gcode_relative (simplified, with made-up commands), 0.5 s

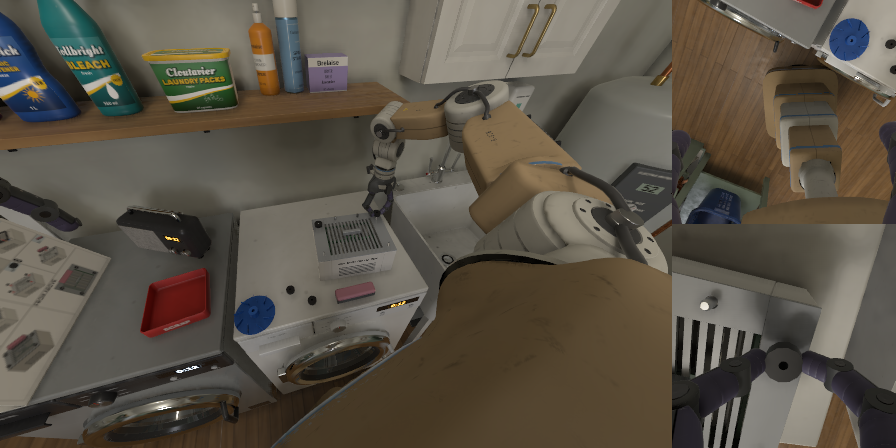R 384 -570 140, 1 0 -100, -39 -92 -1, 19, tips 0 -19 145, 0 17 146. L 398 95 486, 0 0 -100, 0 -100 0, 126, tips 0 75 146, 0 -74 147. Base. Head -45 44. Camera 75 -62 647, 51 -51 -70, -71 -71 0

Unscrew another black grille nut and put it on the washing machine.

T1 G91 G1 X-2.1 Y82.6 Z34.1 A-0.2 B0.4 C-15.8 S4.3
T2 G91 G1 X-0.4 Y0.0 Z0.1
